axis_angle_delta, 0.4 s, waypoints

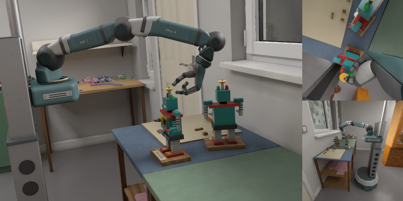R 510 -260 292, -82 47 -33, 30 -14 -94, 9, tips 15 30 124, 15 64 126, 6 43 74. Base. Camera -36 -1516 557, 32 92 -22, 94 -34 -8

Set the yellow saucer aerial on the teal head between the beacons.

position: 1.3 -0.7 1.6; rotation: -0.52 -0.86 0.00 7.6; gripper: 0.9; thumb: 0.0 0.0 0.0; index: 0.0 0.0 0.0; middle: 0.0 0.0 0.0
base: 0.0 0.0 0.0
